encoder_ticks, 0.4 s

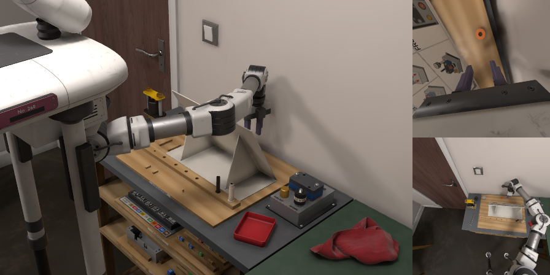R joints 35 93 -95 63 -85 88 -49, 886 -43 101, -1 0 -100, 97 -24 -1, 38. Torso joints 663. Base. Camera -409 -1055 1018, 63 60 -50, 69 -72 0
2452,3104,972,2769,1082,3044,1493,38,663,0,0,2048

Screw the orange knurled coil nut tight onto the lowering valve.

2354,3089,967,2680,1073,3034,1411,38,663,0,0,2048
